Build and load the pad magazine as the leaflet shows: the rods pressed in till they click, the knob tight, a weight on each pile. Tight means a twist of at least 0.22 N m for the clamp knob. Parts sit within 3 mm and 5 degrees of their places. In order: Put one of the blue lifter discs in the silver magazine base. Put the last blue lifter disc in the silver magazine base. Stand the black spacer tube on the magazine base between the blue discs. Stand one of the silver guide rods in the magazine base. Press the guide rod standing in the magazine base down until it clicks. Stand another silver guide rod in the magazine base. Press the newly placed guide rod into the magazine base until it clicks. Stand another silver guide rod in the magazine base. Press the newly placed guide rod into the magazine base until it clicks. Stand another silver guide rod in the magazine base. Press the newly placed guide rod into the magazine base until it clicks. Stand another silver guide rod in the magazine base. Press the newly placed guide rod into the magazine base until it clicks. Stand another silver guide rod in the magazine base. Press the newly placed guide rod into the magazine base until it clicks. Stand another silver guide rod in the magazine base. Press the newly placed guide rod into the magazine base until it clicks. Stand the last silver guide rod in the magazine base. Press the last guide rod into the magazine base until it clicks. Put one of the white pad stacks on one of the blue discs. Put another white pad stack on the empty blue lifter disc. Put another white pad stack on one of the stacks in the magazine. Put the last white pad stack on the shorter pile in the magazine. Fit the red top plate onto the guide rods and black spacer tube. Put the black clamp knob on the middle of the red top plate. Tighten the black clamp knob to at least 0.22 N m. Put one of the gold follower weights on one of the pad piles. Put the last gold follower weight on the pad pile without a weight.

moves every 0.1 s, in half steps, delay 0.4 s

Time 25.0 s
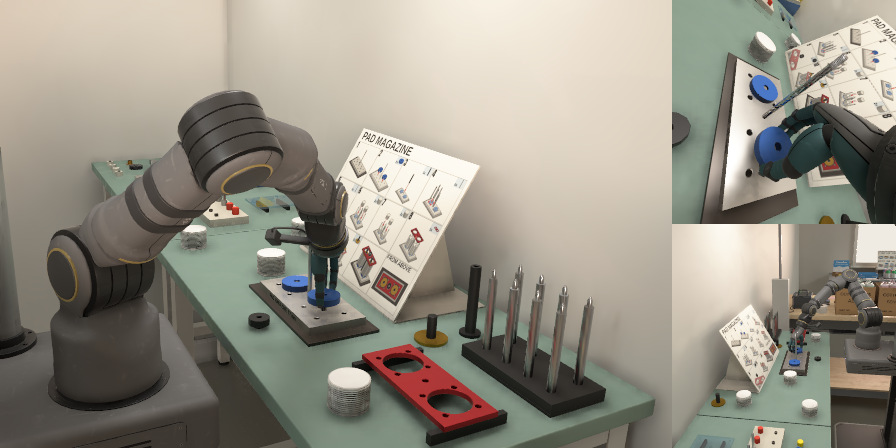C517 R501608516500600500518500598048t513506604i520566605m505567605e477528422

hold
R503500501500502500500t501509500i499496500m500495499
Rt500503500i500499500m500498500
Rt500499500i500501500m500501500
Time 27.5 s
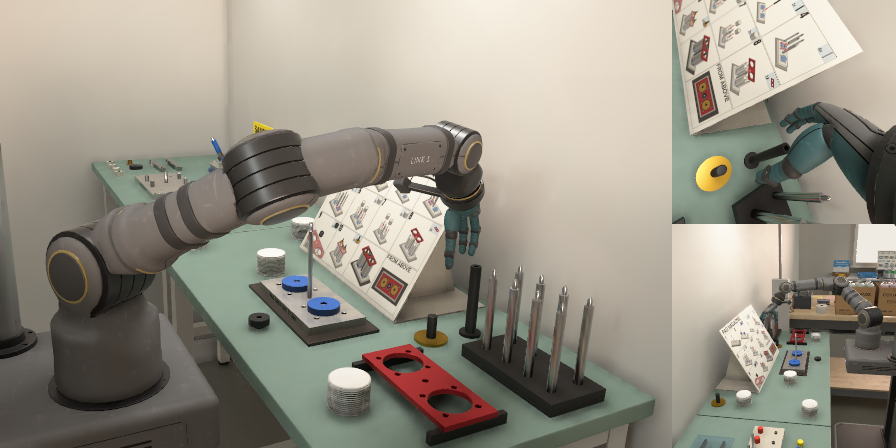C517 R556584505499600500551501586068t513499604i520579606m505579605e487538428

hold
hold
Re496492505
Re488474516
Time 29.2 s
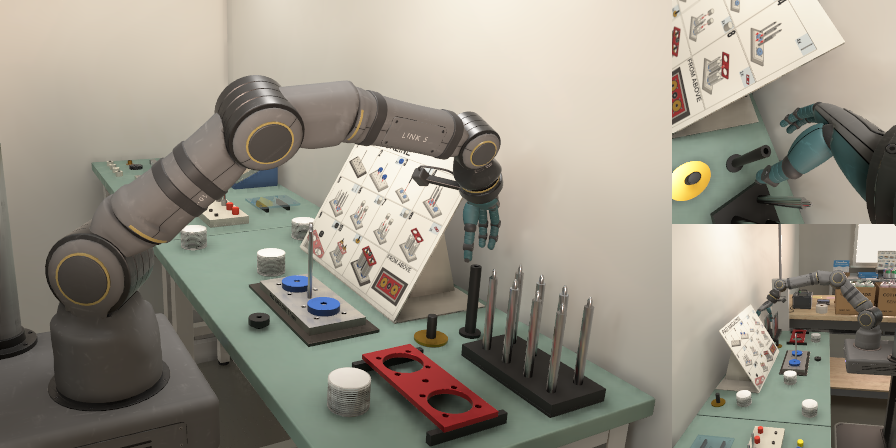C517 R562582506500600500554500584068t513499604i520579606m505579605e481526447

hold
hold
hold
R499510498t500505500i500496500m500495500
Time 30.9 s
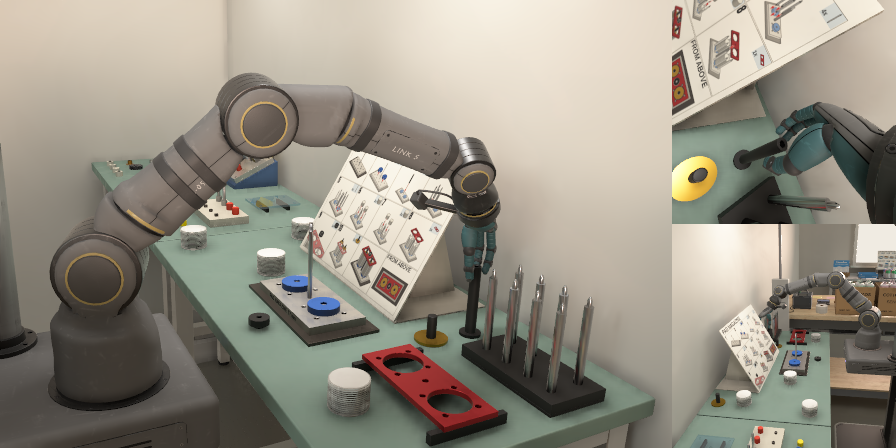C517 R562592506500600499554501584033t513516604i520562606m505562605e479525455

Rt500503500i500496500m500496500
Rt500504500i500495500
Ri500495500m500495500
Rt500503500i500495500m500496500
Rt500503500i500495500m500496500
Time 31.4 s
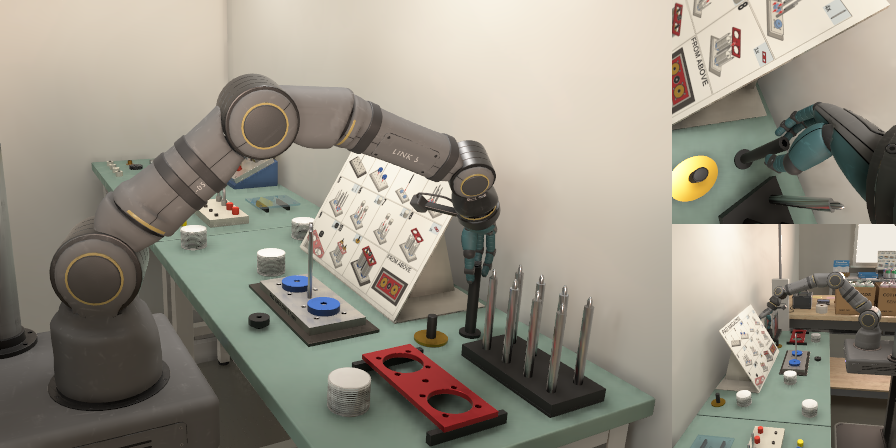C517 R562593506500600499554501584029t513518604i520560605m505560605e480526455

Rt500503500i500495500m500496500
Rt499503500i500495500m500496500
Rt499503500i500495500m500496500
Rt500499500i500494500m500496500
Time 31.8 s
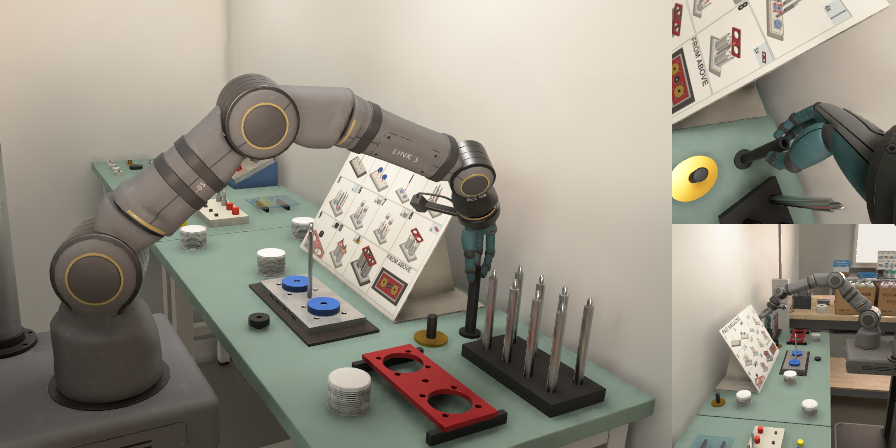C517 R562593506500600499554501584019t513522604i520553605m505554605e480526455

Rt500502500i500498500m501500500
Rt501506499i499498499m500499499
Rt501510497i499498498m500499498
Rm500497498
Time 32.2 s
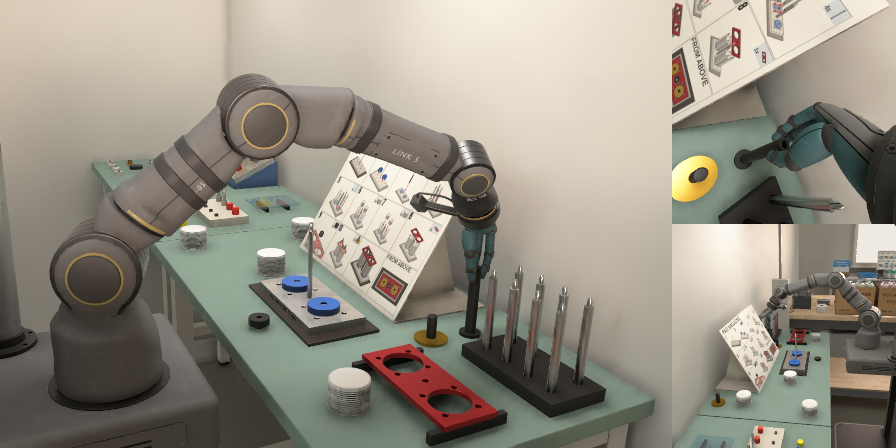C517 R562592506500600499554501584012t513524604i520548606m505550605e480526455

Rt501509498i499495498m500495499
Ri499494498
hold
hold
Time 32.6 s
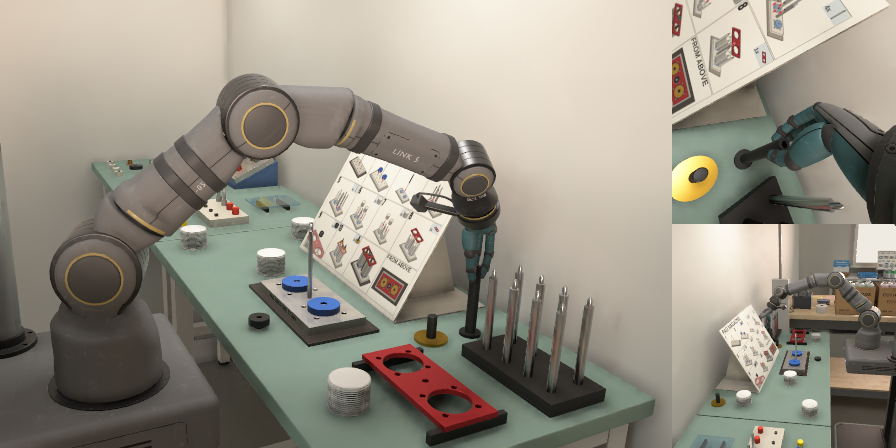C517 R562593506500600499554501584011t513526604i520548606m505550605e480526455

hold
R500482500
R500462500
R500440500
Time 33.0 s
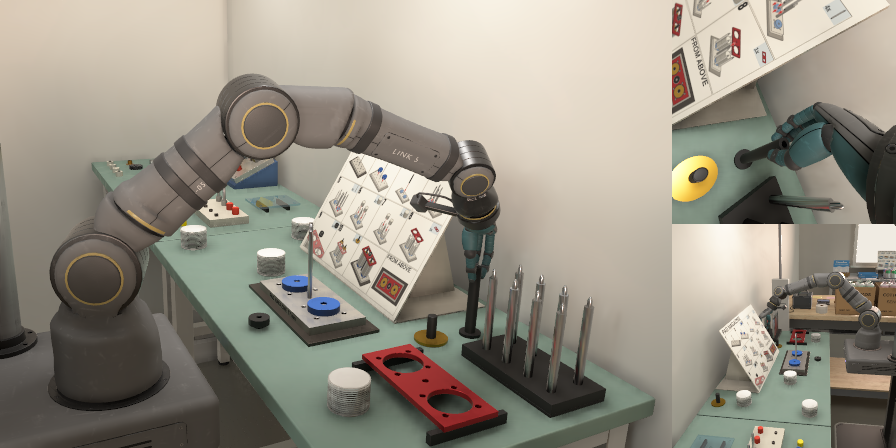C517 R562593506500600499554501584010t513526604i521547605m505549605e480526455

R496428500500498500500
R471422509500494500500
R440424519500488500500
R409428529500484500500
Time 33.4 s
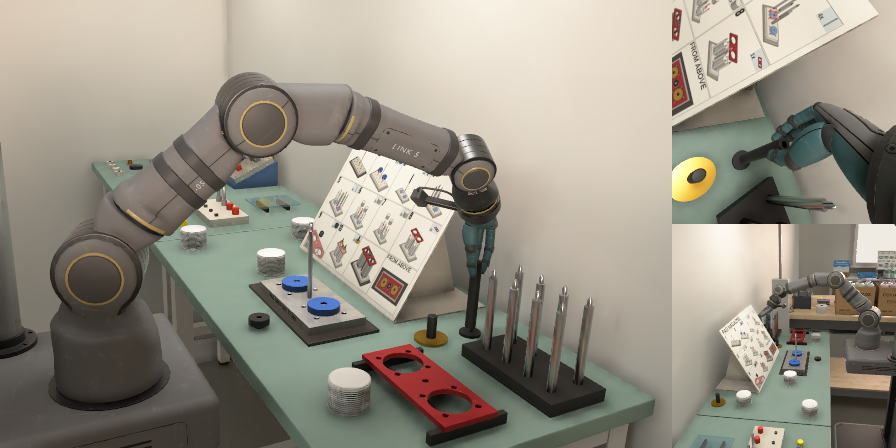C517 R562589506500600499554501584010t513525604i521547605m505549605e479525455

R393434533500482500500
R386438537501482502500
R384442538501482502500
R384442538499482503500
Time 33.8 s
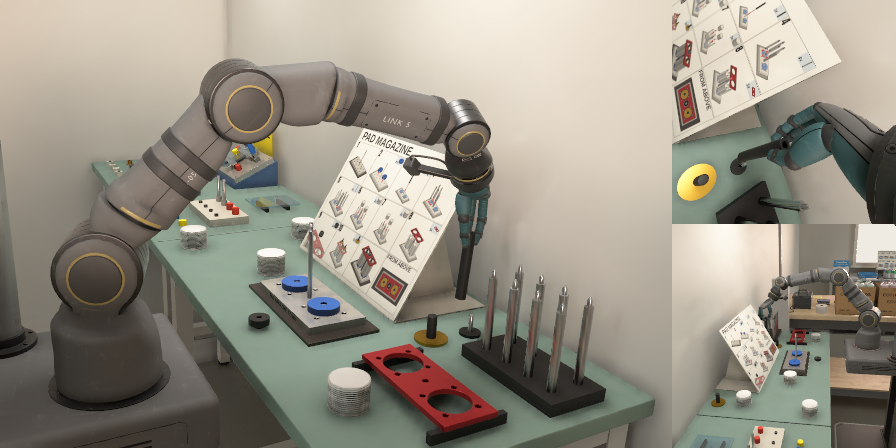C517 R556577508500600499551500586010t513525604i521547605m505549606e475521455

R382442539499482503500
R383442536498482501500
R383442536500482500500
R383442536500482500500
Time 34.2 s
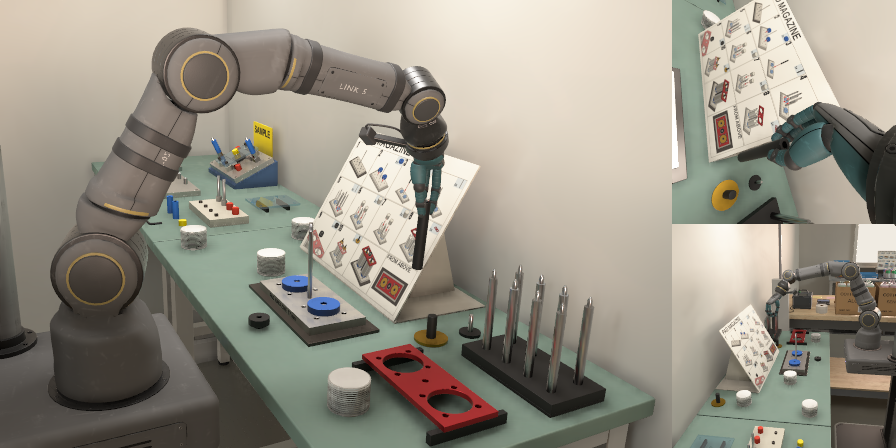C517 R538567514501600500542500591010t513526604i521547605m505549606e462512454

R386442537501482502500
R386444537499482503500
R394450535499482503500
R415478528499484503500
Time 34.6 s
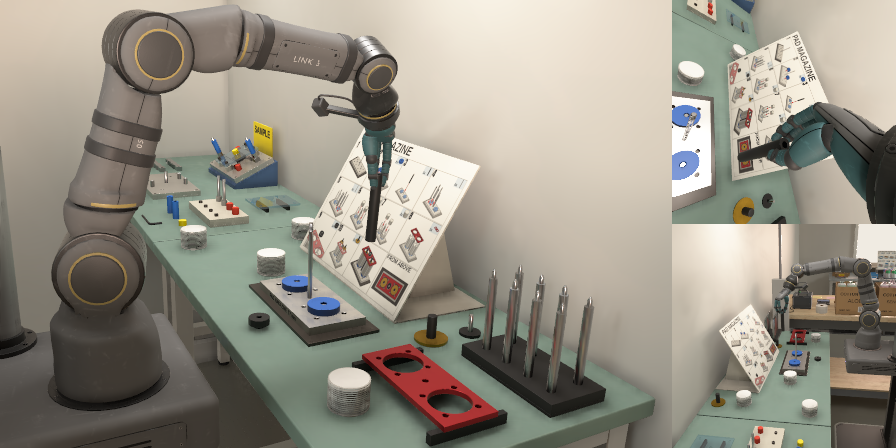C517 R518558520501600499533500595010t513526604i521547605m505549606e449507452

R443506517499486503500
R471518509
hold
hold
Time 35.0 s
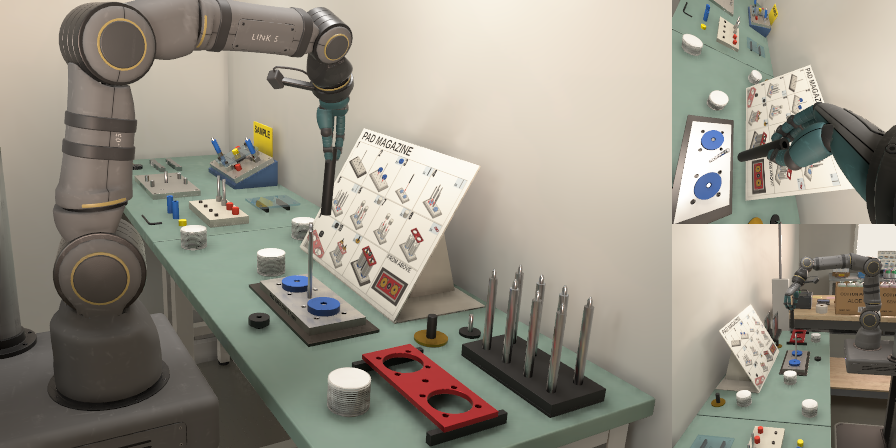C517 R500549526500600499523501597010t513526604i521547605m505549606e438505450

Rt502509497i499496499m499495497
hold
hold
hold
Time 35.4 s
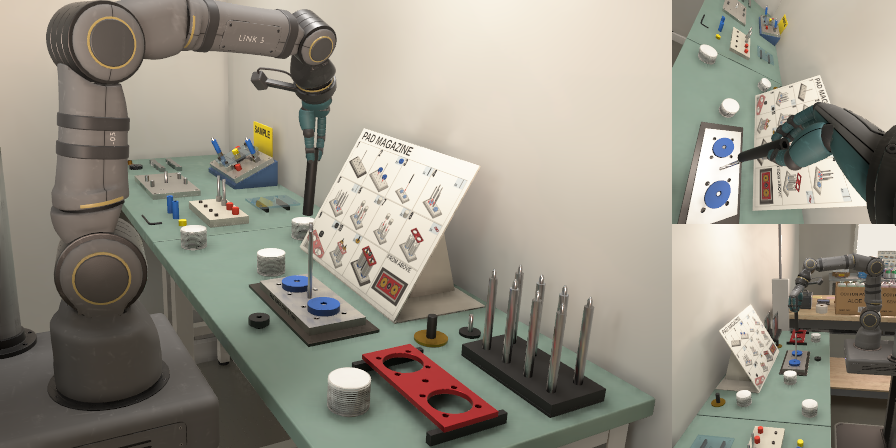C517 R494551528500600499518501598010t513526604i521547605m505549606e435505450

R504504500
R504510500
R504514500
R503514501t500508498i498495498m501497499
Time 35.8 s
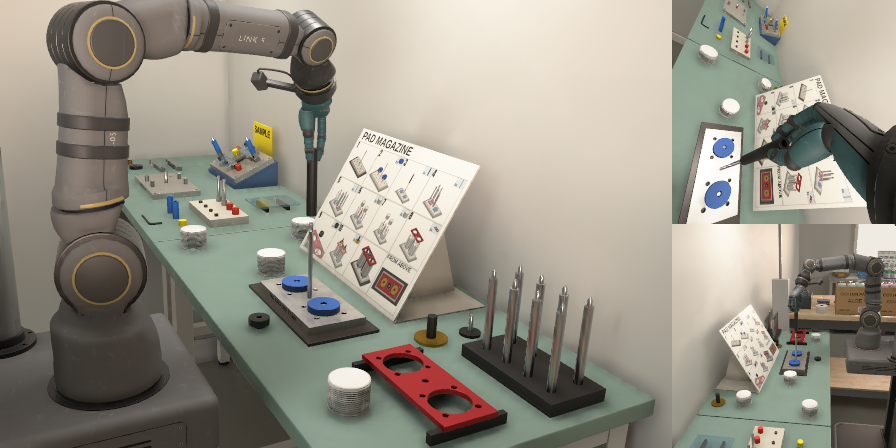C517 R494551528499600499518501598010t514526604i521548606m505548605e435505450

R502512499
R502512499
R502514499
R502516499
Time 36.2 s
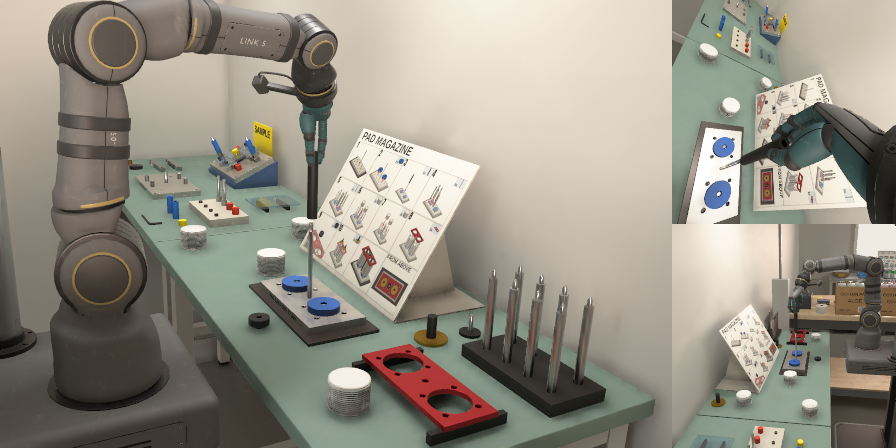C517 R495552528499600499518501598010t514526604i521548606m505548605e435505450

hold
R502506499
hold
hold
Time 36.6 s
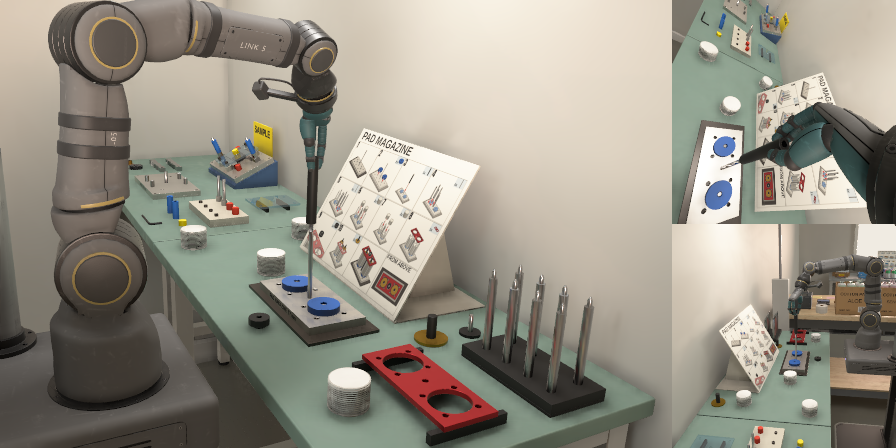C517 R495555528499600499518501598010t513526604i520548605m506549605e435505450

hold
R502514499
R502530499
R502558499
R502580499
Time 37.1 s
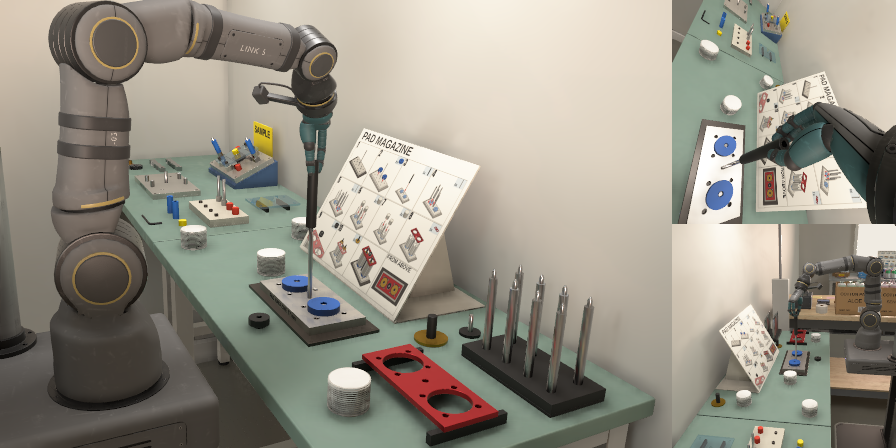C517 R495556528499600499518501598010t513526604i520548605m506549605e435505450

R502604499
R502616499
R502614499
R502604499
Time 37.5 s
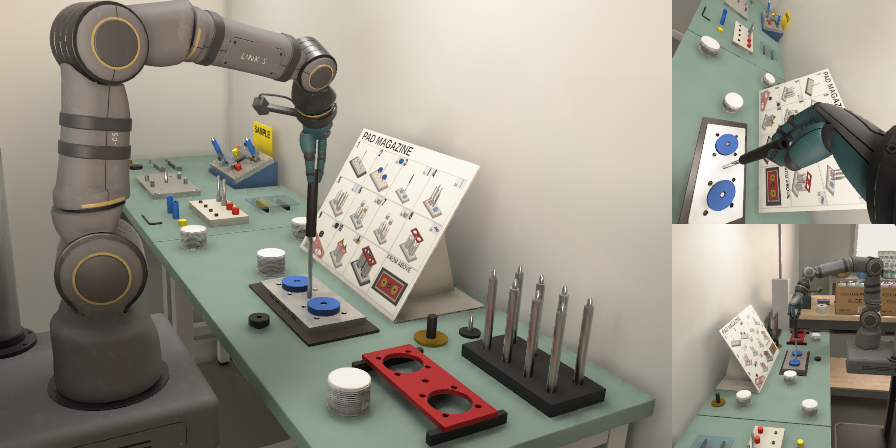C517 R495562528499600499518501598010t513526604i520548605m506549605e436505450

R502580499
R502556499
R502530499
hold
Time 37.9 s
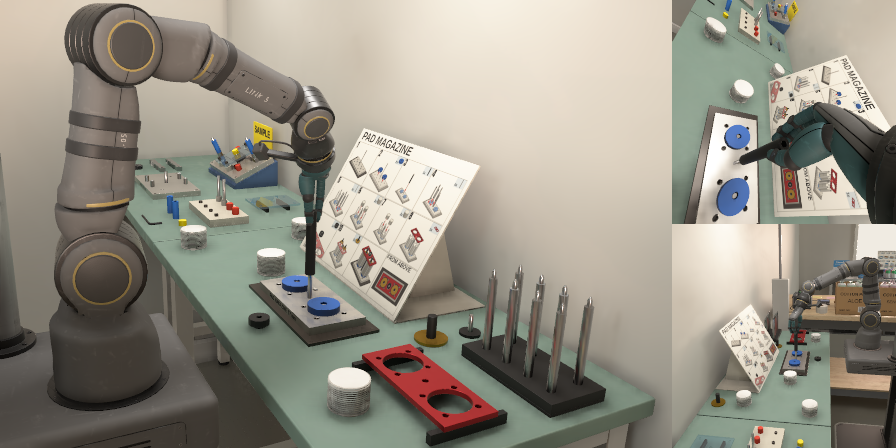C517 R495580528499600499518501598010t514525604i520548605m506548605e439506452

hold
R503502501
hold
hold
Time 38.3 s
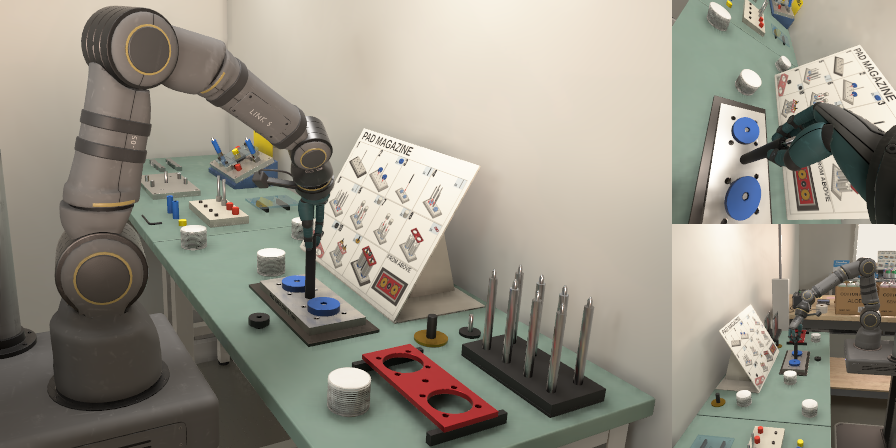C517 R495589528499600499518501598010t514525604i520548605m506548605e443506453

Rt500505499i500498500m500499500
Rt500501500i500501500m500500501
Rt500499500m500501500
R503498501t500498500i500502500m500502500
R502482499t500498500i500502500m500503500
R502458499t500498500i500503500m500504500
R506430494502502499500t500492500i500511500m500510500
R517414489502506499500t499494500
R547428470500508500500t499497500
R580454450500510500500m500503500
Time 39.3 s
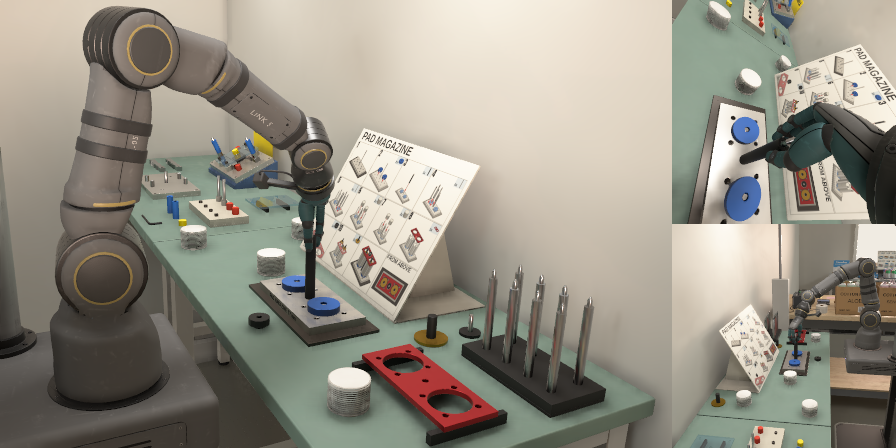C517 R495589528499600499518501598015t514522605i520550606m506550605e444506453

R605478434500510500500
R615490427500510500500
R616494424500510500500
R616496424500512500500
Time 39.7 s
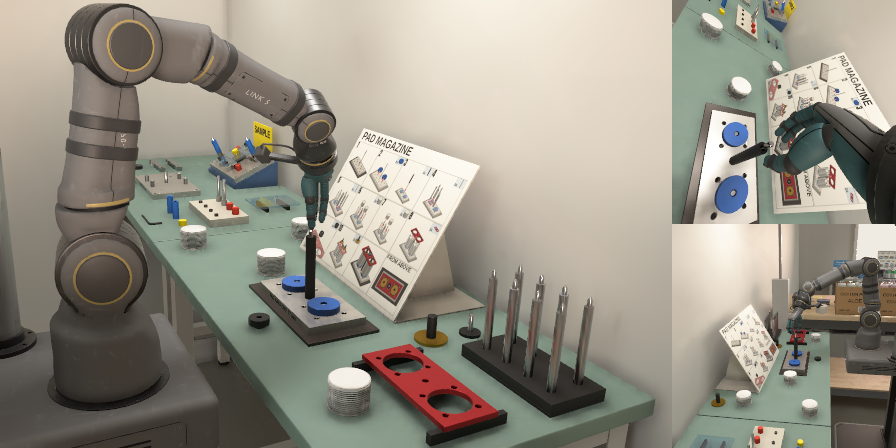C517 R497577527500600500521500598030t513517605i520560606m506559605e439506451

R617496423500512500500
R618496425500512500500
R617496426499512498500
R617496426499512498500
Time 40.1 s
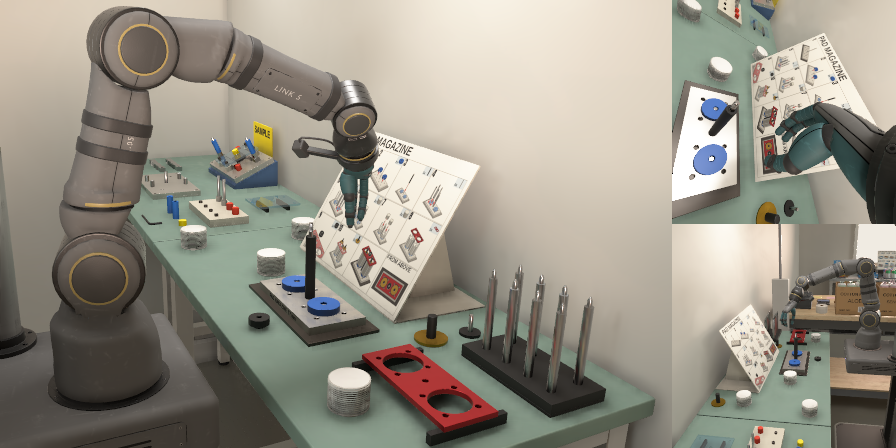C517 R514574516500600500526500597031t513517605i520561606m506560605e446507451

R616496424499512498500
R616496424502510499500
R612500426502510499500
R606504431502510499500
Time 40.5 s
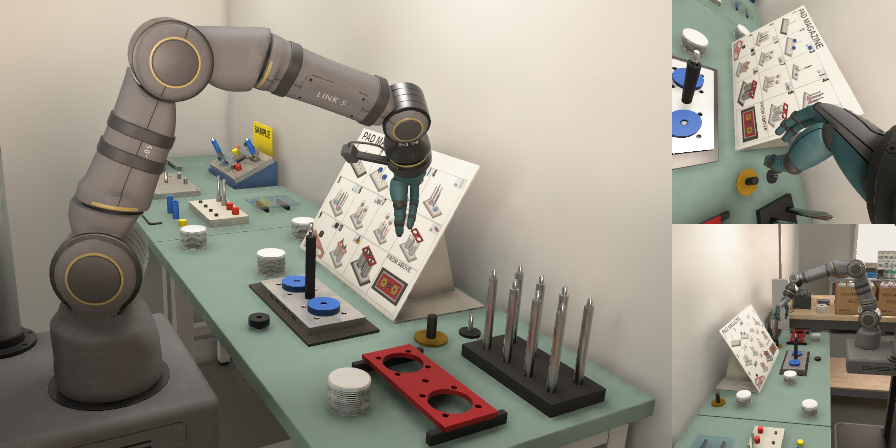C517 R533573503499600500532500595031t513517605i520561606m506560605e457510451

R581518447499510498500
R554532466499508498500
R525530484499506498500
hold
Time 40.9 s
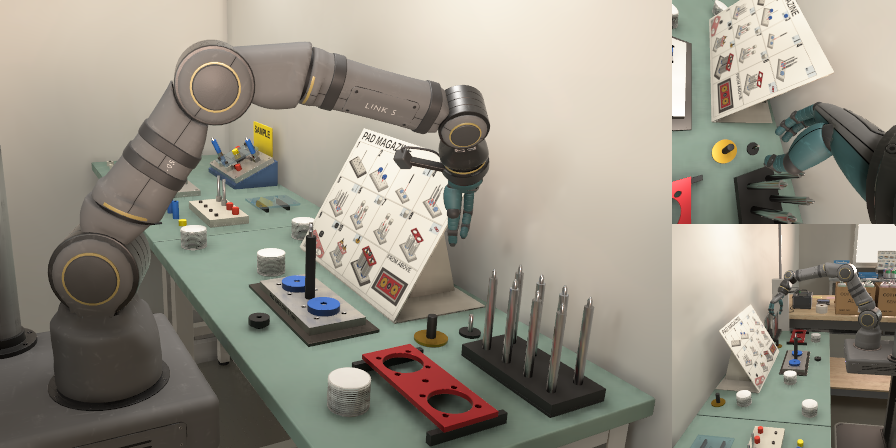C517 R552572491499600500538500593031t513517605i520561606m506560605e469516450

hold
hold
hold
R502514499t500503500i500498500
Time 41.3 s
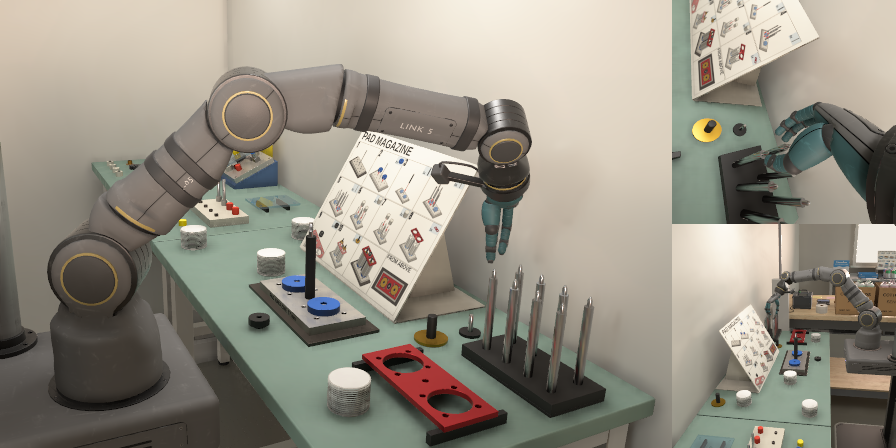C517 R563576484500600500542500591031t513517605i520561606m506560605e478523449

R501528497t500507499i499496499m500498499
R501544497t500503500i500497500m500498500
R499548498t500503500
R500548500t500505499i500497500m500497500
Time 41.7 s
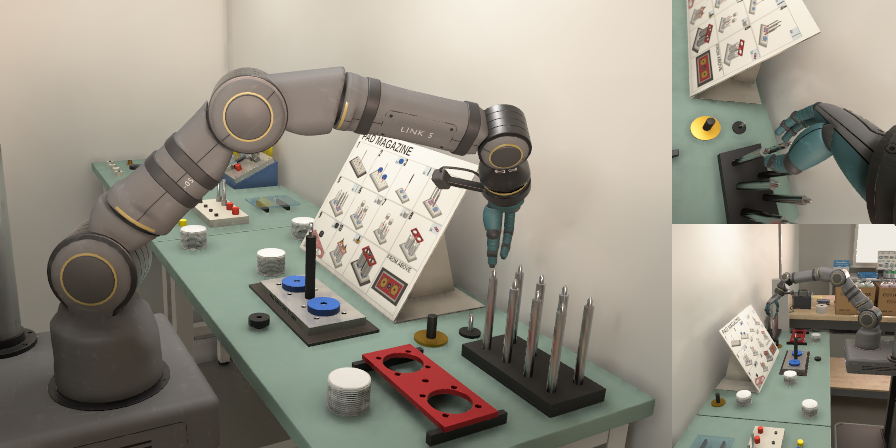C517 R563577484500600500543500590031t513517605i520561606m506560605e478523449

R500544500t500499500i500500499m500499500
R500530500i500501500
R500516500
hold
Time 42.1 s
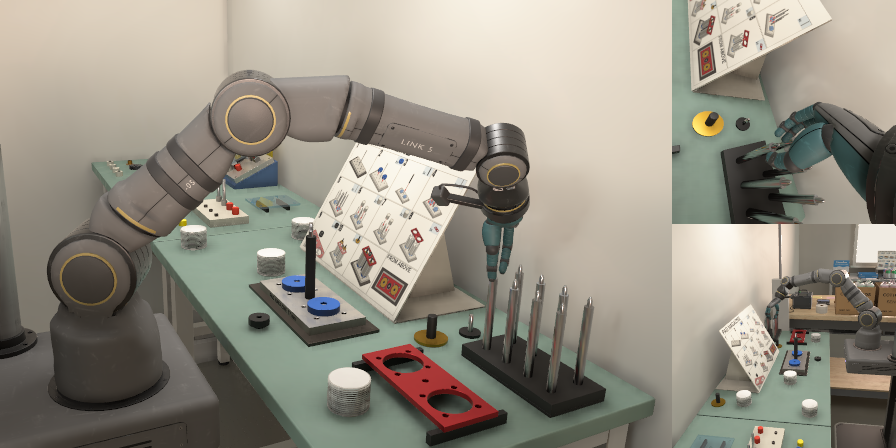C517 R564584483500600500543500590024t513522605i520558606m506559605e478524448

hold
hold
Rt500505500i500494500m500496500
hold
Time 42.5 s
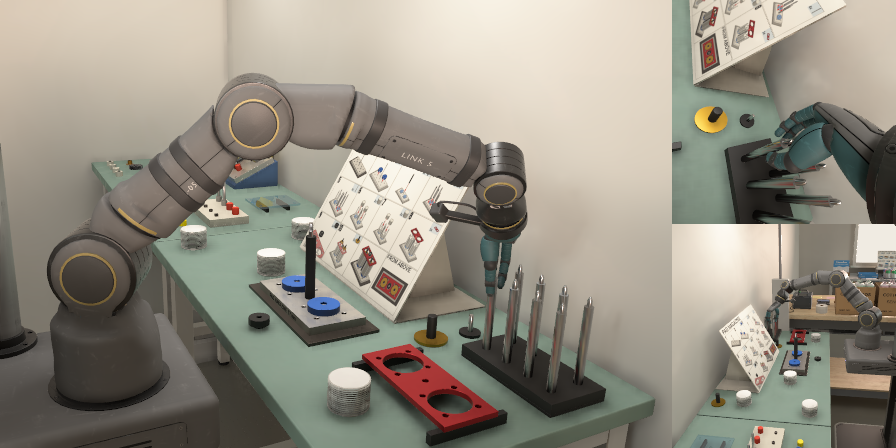C517 R563589484500600500543500590024t513521604i520558605m506558605e479524448

Ri500494500m500496500
Rt500504500i500494500m500496500
Rt500504500i500494500m500496500
Rt500504500i500494499m500496500
Rt500504500i500493499m500495500
Rt500499500i500499500
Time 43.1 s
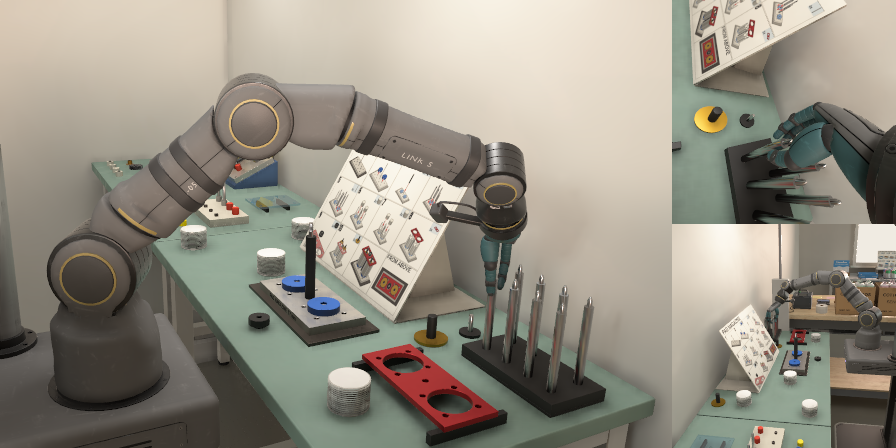C517 R564589484500600500543500590016t513525604i520553606m506554605e479524448

Rm500495500
Rt500504499i499498499m499500500
Rt501509498i499496499m500499499
Rt500508498m500500499
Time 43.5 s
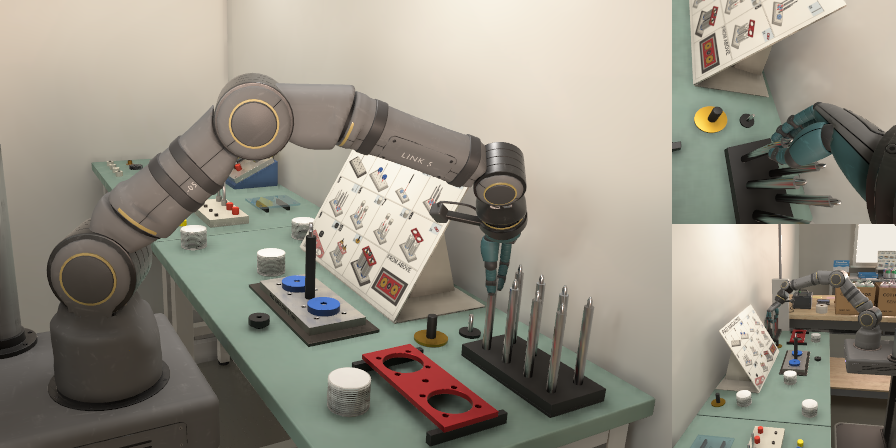C517 R564589484500600500543500590008t513528605i521547606m506549605e479524448

Rm500499499
Rt500505499
hold
Rt501505499m500498499
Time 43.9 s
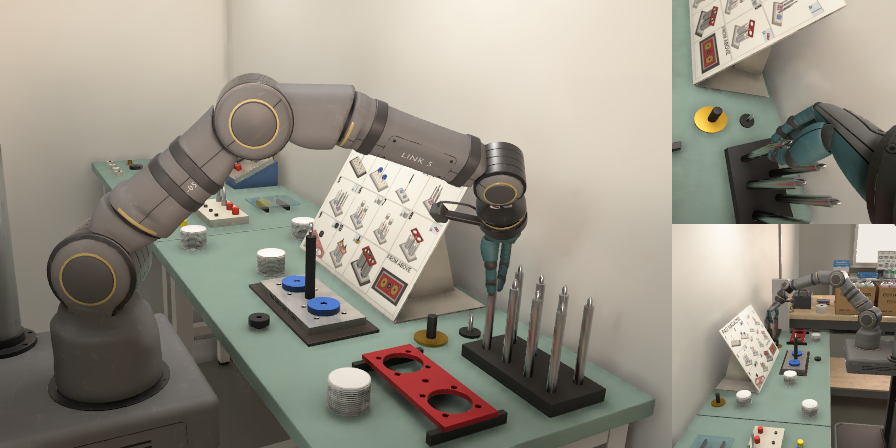C517 R564589484500600500543500590007t513528605i521547606m505548605e479524448

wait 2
R500488500
R500474500
R500454500
R496442502i499496498
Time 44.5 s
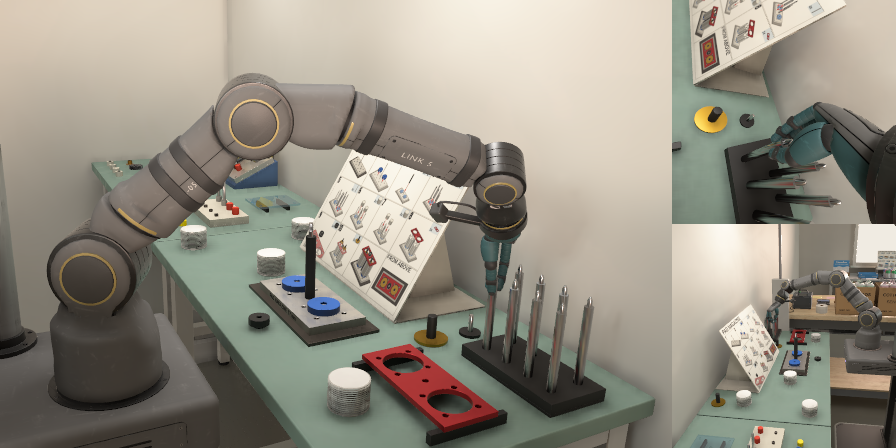C517 R564589484500600500543500590007t512528605i521547606m506548605e479524448

R478436519t501506498
R456440540t501507498
R430456563502500499500
R412476577
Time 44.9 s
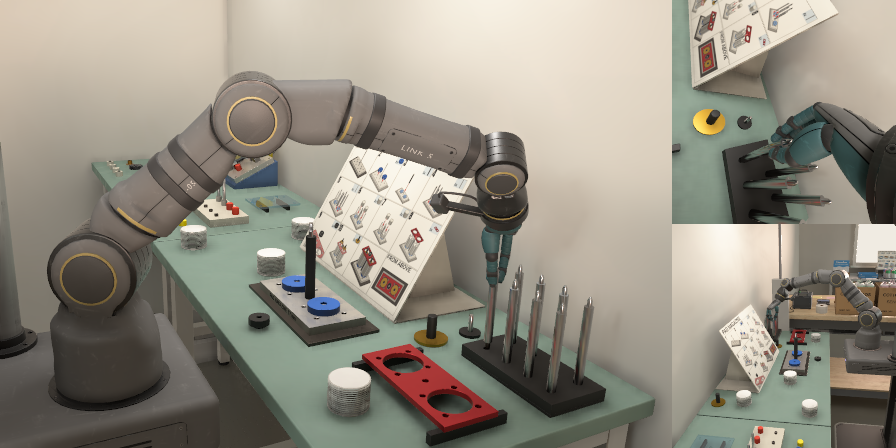C517 R564584484500600500543500590007t512528605i521547606m506548605e479524448

R402492585i498495499
R400498588
R398500589
R398500589
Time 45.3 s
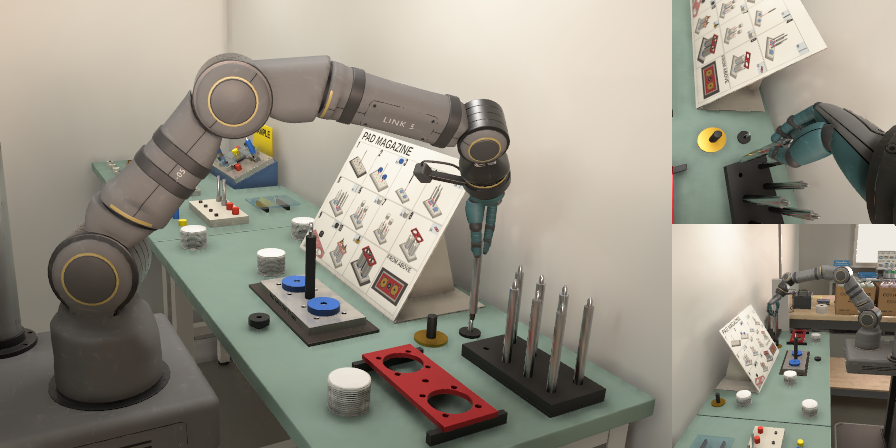C517 R556576490501600500543500590006t512529605i521547605m506548605e473519450

R398500589503498501500
R398498589
R400498588
R400498588
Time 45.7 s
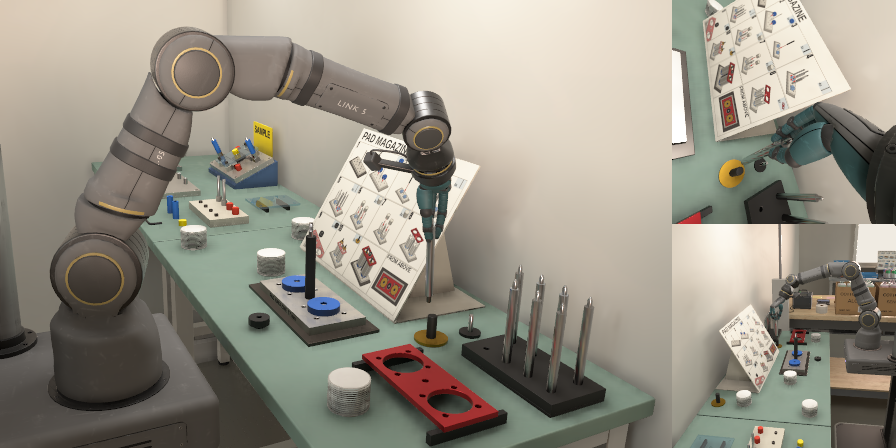C517 R540575505501600500543499590006t512529605i520547606m506548605e461512452

R400500588
R398500589
R398498589
R400498588
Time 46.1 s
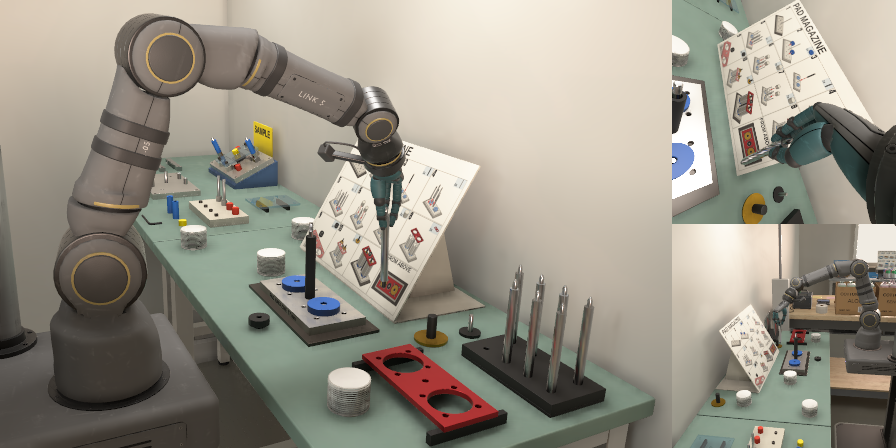C517 R523575520501600501543498590006t512529605i520547606m506548605e452508454

R402502587502500499500
R408506582
R430520563
R455532538
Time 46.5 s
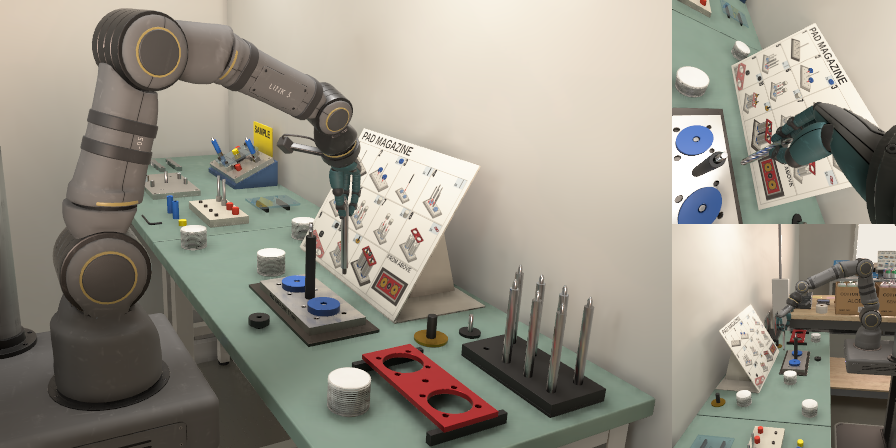C517 R506576535501600501542498591006t512529605i520547606m506548605e446507455

R478530519
hold
hold
hold
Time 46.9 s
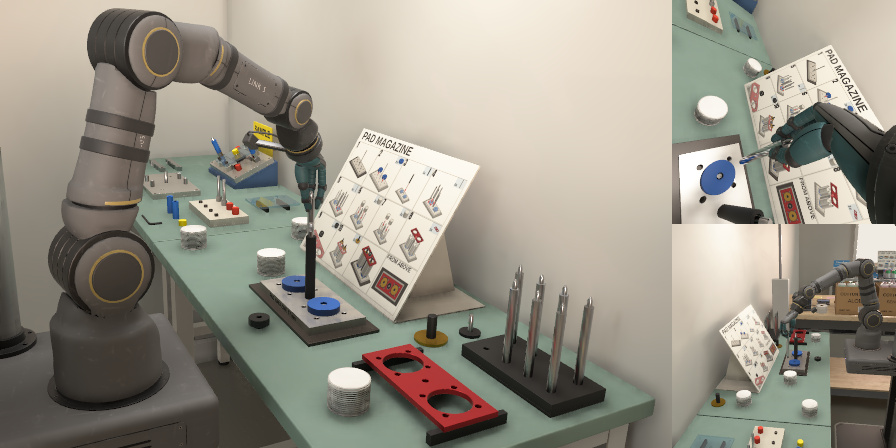C517 R492578547502600502543498590006t512529605i520547606m506548605e444507457

hold
hold
hold
R503498496
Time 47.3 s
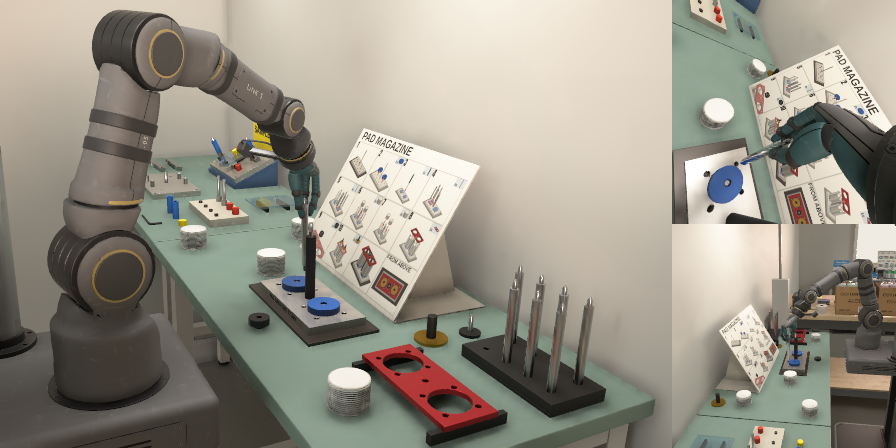C517 R490581549502600502542498591006t512529605i520547606m506548605e445508459

hold
hold
hold
R502504499504502503500
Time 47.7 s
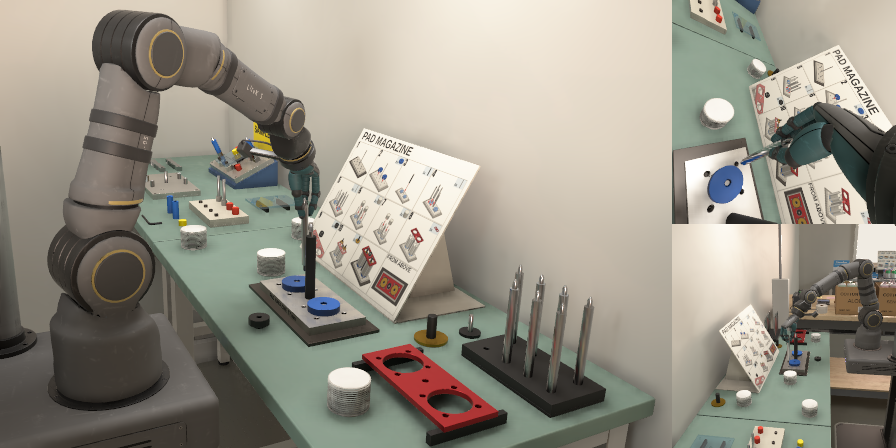C517 R490581549501600502542498591006t512529605i520547606m506548605e445508459

R501508497505502504500
R501514497
R501514497503500505500
R502516499
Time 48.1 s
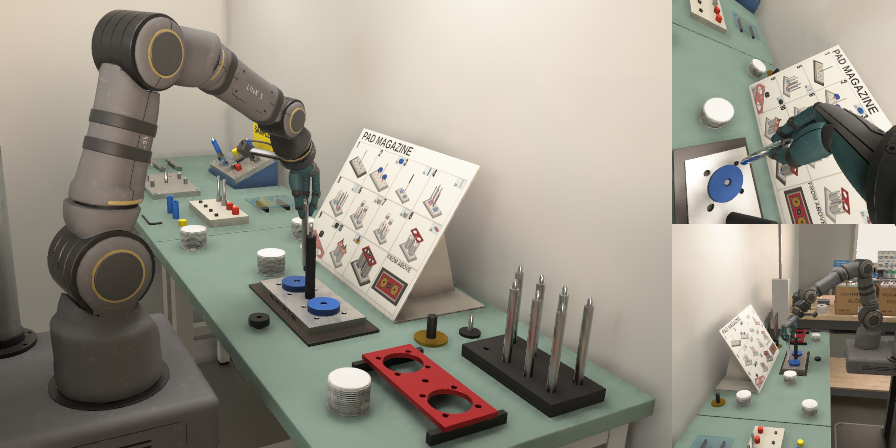C517 R491581549501600502542497590006t512529605i520547606m506548605e444507459

R502516499501500502500
R502514499
R501514497
R501516497
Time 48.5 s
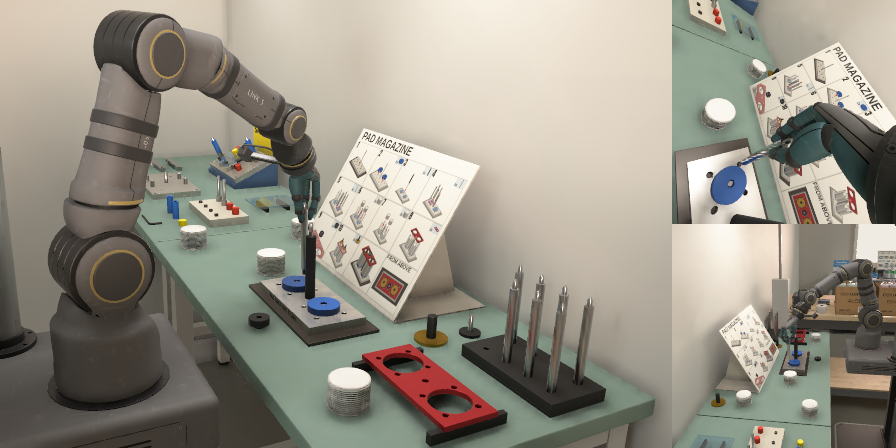C517 R490583548499600504543497590006t512529605i520547606m506548605e445508459

R501518497
R502514499
hold
hold
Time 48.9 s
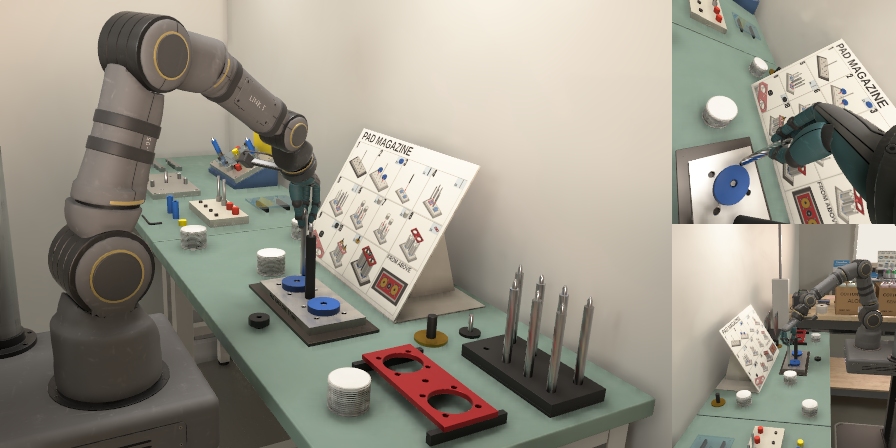C517 R490586548499600504543497590006t512529605i520547606m506548605e446508460

hold
Rt501504499i499496499
Rt500501500i500499500m500499500
Rt500499500i500501500m500501500
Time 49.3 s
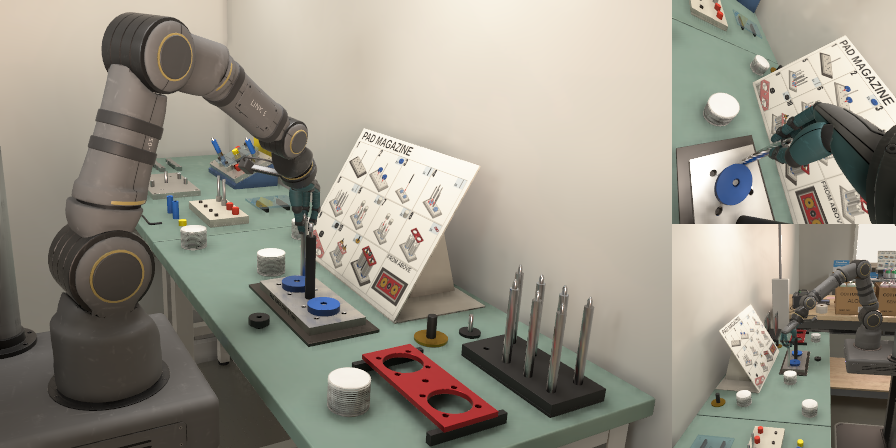C517 R491588548499600504543497590006t512529605i520547606m506548605e447508460

Rt500499500i500501500m500502500
R500490500497500499500t500498500i500502500m500502500
R500482500495500498500t500498500i500503500m500503500
R500474500494498497500t500495500i499507500m500506500
R502472499494498497500t501497500i500507499m500504500
R502480499i500505499
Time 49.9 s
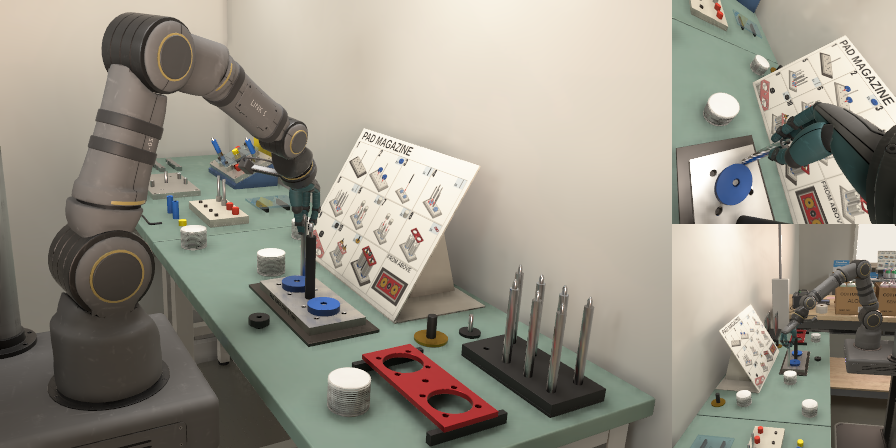C517 R491588548499600504543497590010t512527605i520548606m506550605e447508460

R502488499497500499500
hold
R502498499
hold
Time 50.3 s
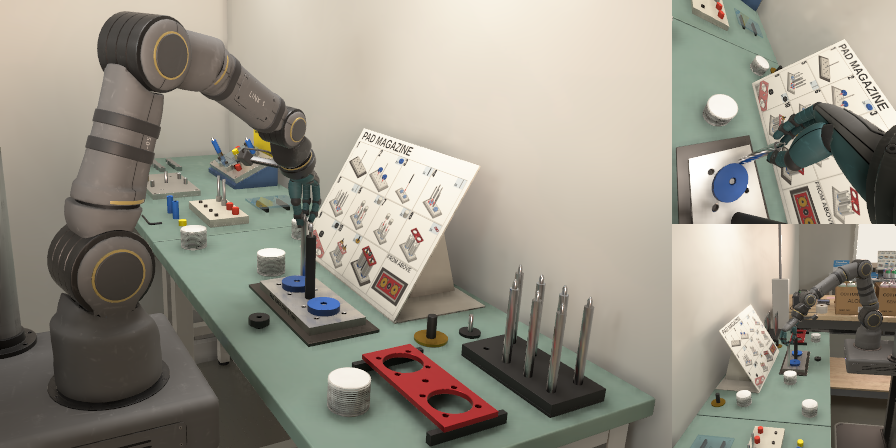C517 R490584548500600501542499591019t512523605i520554606m506555605e446508460

hold
Rt500507500i500495500m500495500
hold
Rt500507500i500495500m500495500
Rt500506500i500494500m500495500
Rt500506500i500495500m500495500
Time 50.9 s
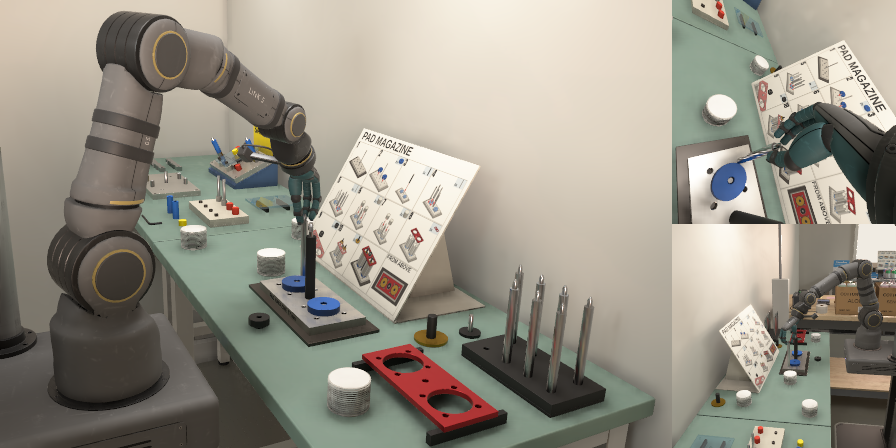C517 R490583548501600500543499590019t513523605i520556605m506555605e445508460

Rt500506500i500494500m500495500
Rt500501499i500494499m500499499
Rt500506498i500498499m499497498
Rt500510496i499498498m499495497
